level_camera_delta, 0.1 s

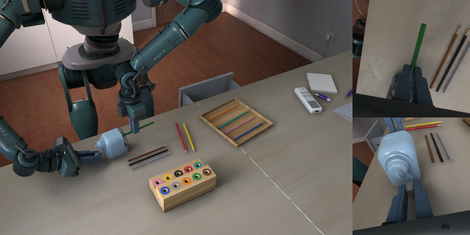R -259 734 665, 76 42 50, 55 1 -84, 13. L -140 694 755, 1 100 -1, 55 -1 -83, 6. Base. Camera 762, 0 65 76, 100 0 0

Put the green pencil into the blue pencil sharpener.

R500500500500500500499 L500500500500500500540 B500500500
